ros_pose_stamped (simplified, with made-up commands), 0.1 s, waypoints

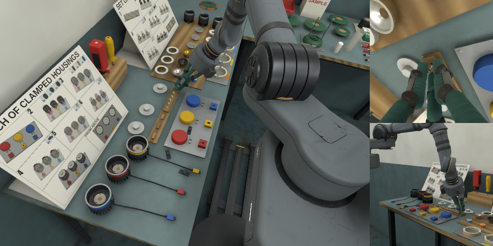R 438 -435 837, 47 13 -87, -84 -22 -49, 11. Base. Camera 272 286 1521, 10 -62 -78, -96 -28 10
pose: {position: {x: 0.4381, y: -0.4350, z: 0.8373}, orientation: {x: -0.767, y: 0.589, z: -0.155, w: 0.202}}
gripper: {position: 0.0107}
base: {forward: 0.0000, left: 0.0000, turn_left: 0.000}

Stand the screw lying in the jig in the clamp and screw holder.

pose: {position: {x: 0.4385, y: -0.4345, z: 0.8357}, orientation: {x: -0.768, y: 0.589, z: -0.153, w: 0.199}}
gripper: {position: 0.0079}
base: {forward: 0.0000, left: -0.0007, turn_left: 0.000}
